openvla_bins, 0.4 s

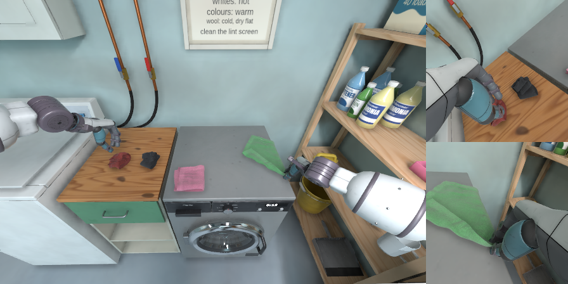R 365 161 811, -27 59 76, 60 -51 61, 0, tips 22 47 154, 32 64 155, 6 71 154. L -430 16 710, 0 76 65, -17 64 -75, 14, tips 21 -41 153, 29 -76 155, 6 -76 155. Base. Head 0 40. Camera 1517, 0 -76 -64

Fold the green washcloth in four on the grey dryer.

123 117 122 128 128 128 0 128 127 129 128 129 128 128 128 128 128 128 128 128 128 128 31 128 128 128 128 128 128 128 128 128 128 128 128 128 128
